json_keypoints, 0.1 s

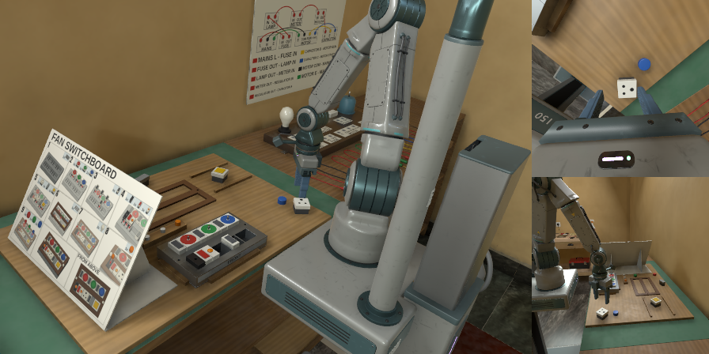R 339 -147 926, 0 2 -100, 74 -67 -1, 61. Base. Camera -274 821 1578, 53 -69 -48, -75 -65 10
{"arm": {"points": [339.2, -149.1, 1046.3, 309.2, -119.6, 926.8, 369.6, -174.0, 925.8]}, "base": [0.0, 0.0, 0.000]}

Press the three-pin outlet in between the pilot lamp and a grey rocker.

{"arm": {"points": [339.7, -165.9, 1034.0, 309.9, -137.6, 914.1, 369.5, -192.9, 913.9]}, "base": [0.2, 0.0, 0.000]}
